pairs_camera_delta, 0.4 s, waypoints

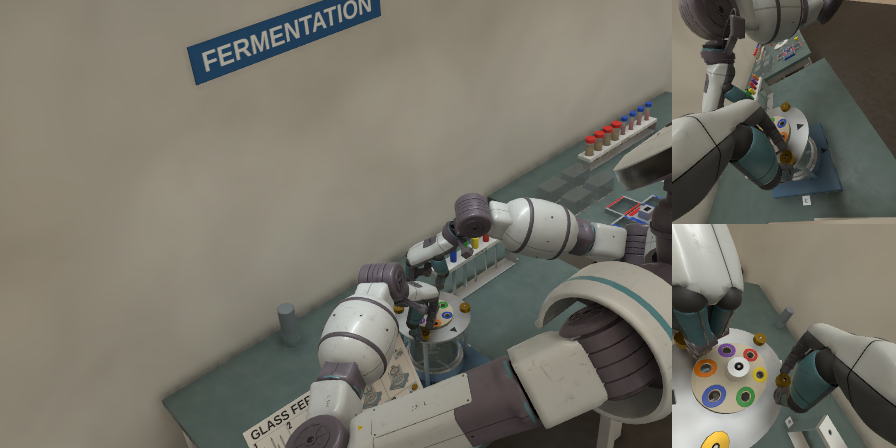R 234 165 1818, 11 81 57, -96 -6 28, 12, tips 20 36 153, 24 81 155, 8 55 82. L 209 253 1680, 12 83 55, -59 50 -63, 12, tips 21 -36 152, 23 -81 154, 9 -54 82. Base. Camera 1378, -12 -82 -55

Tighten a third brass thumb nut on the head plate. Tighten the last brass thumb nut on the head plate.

R: position x=-1 y=+0 z=+1 rotation rx=-5.4 ry=-30.4 rz=-20.5 grip=+2 thumb thumb_x=+0 thumb_y=-2 thumb_z=+0 index index_x=+0 index_y=+1 index_z=-1 middle middle_x=+0 middle_y=+0 middle_z=+2 | L: position x=+1 y=+2 z=+0 rotation rx=-3.7 ry=-31.0 rz=-20.6 grip=+3 thumb thumb_x=+0 thumb_y=+2 thumb_z=+0 index index_x=+0 index_y=-2 index_z=+1 middle middle_x=+0 middle_y=+0 middle_z=+6 | base forward=+0 left=+0 turn_left=+0.0
